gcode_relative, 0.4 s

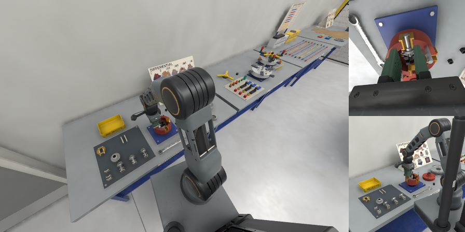R 449 87 988, 0 0 -100, 98 20 0, 25. Base. Camera 10 137 1564, 58 -25 -77, -39 -92 0

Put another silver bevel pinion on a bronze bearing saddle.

G91 G1 X-28.0 Y21.3 Z15.1 A0.1 B0.2 C-18.4 S24.8
